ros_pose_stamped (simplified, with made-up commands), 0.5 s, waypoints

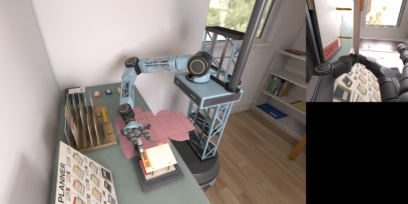R 578 362 94, -1 99 -11, 1 11 99, 0, tips 0 -10 175, 30 96 176, 0 9 177, -30 95 176. Base. Camera 728 865 717, -31 -78 -55, -94 35 3
pose: {position: {x: 0.5780, y: 0.3623, z: 0.0940}, orientation: {x: -0.002, y: -0.745, z: -0.667, w: 0.007}}
gripper: {position: 0.0000}
thumb: {thumb_x: 0.0000, thumb_y: -0.0105, thumb_z: 0.1746}
index: {index_x: 0.0303, index_y: 0.0958, index_z: 0.1757}
middle: {middle_x: 0.0000, middle_y: 0.0085, middle_z: 0.1773}
ring: {ring_x: -0.0303, ring_y: 0.0950, ring_z: 0.1763}
base: {forward: 0.0000, left: 0.0000, turn_left: 0.000}

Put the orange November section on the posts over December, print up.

pose: {position: {x: 0.5787, y: 0.3614, z: 0.0875}, orientation: {x: -0.002, y: -0.745, z: -0.667, w: 0.007}}
thumb: {thumb_x: 0.0000, thumb_y: 0.0078, thumb_z: 0.1658}
index: {index_x: 0.0303, index_y: 0.0954, index_z: 0.1759}
middle: {middle_x: 0.0000, middle_y: -0.0202, middle_z: 0.1610}
ring: {ring_x: -0.0303, ring_y: 0.0949, ring_z: 0.1764}
